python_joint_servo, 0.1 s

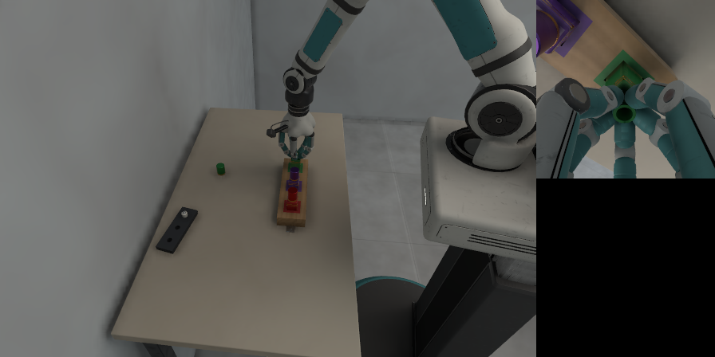R joints 20 35 118 0 27 71, 489 -154 94, 0 0 -100, 0 -100 0, 13, tips 0 -17 147, 14 -6 147, 8 10 147, -8 10 145, -14 -5 147. Torso joints 804. Base. Camera 322 670 771, 22 -69 -68, -96 -29 -2
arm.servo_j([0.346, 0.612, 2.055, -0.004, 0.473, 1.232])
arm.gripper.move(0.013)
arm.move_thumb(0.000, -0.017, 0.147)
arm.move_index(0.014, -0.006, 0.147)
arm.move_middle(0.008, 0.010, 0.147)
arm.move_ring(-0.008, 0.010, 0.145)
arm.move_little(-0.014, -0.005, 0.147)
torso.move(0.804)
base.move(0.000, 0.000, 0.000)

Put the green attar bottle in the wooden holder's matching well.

arm.servo_j([0.343, 0.634, 2.051, -0.005, 0.454, 1.236])
arm.gripper.move(0.000)
arm.move_thumb(0.000, -0.006, 0.141)
arm.move_index(-0.002, 0.001, 0.137)
arm.move_middle(-0.001, -0.006, 0.135)
arm.move_ring(0.000, -0.001, 0.138)
arm.move_little(0.004, -0.002, 0.136)
